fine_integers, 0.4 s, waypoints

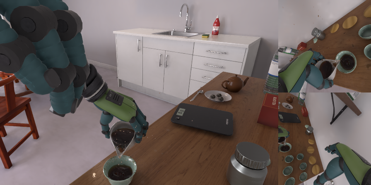R 595 0 361, 0 0 -100, 91 42 0, 96, tips 15 -12 123, 21 106 124, 4 106 125, -13 107 122, -28 104 102. L 565 283 102, -7 22 -97, -98 -18 3, 66, tips 16 -7 125, 21 -88 125, 4 -89 125, -13 -84 122, -28 -84 109. Camera 733 -75 408, -29 86 -42, 95 32 0
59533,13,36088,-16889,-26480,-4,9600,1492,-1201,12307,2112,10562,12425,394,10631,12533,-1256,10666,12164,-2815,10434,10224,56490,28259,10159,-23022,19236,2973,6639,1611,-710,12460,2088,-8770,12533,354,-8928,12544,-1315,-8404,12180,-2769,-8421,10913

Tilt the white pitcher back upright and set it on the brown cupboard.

59526,4,36089,-16892,-26480,-2,9600,1492,-1200,12307,2112,10562,12425,393,10631,12533,-1256,10666,12164,-2816,10434,10224,56426,28448,10359,-24402,20460,-436,5215,1531,-3788,11966,2023,-7102,12439,406,-7868,12442,-1234,-8062,12151,-2768,-8425,10911
